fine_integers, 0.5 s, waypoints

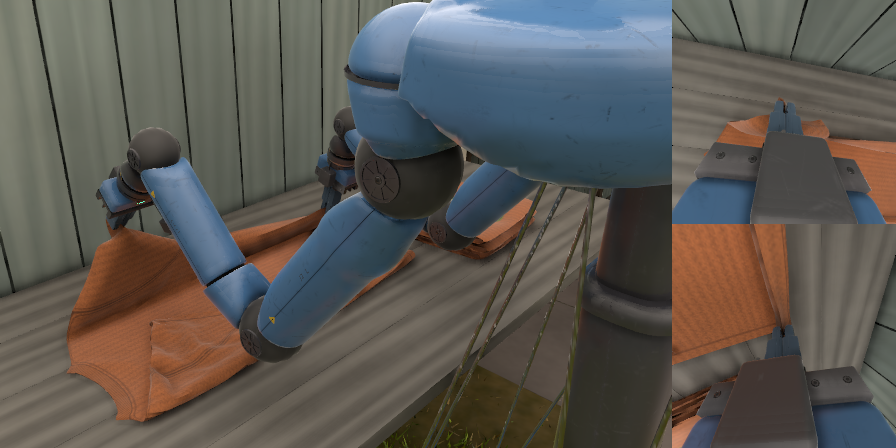R 650 -250 59, 30 0 -96, 96 0 30, 5. L 681 256 184, 70 0 -72, 0 -100 0, 4. Base. Camera -298 724 652, 62 -66 -42, -72 -69 0
64976,-25001,5881,20558,20624,3103,455,68081,25594,18392,-29081,57,-11822,416,0,0,0

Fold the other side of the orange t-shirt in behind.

65038,-24969,5789,20570,20635,3080,0,68184,25601,18332,-29105,60,-11776,536,2,2,6
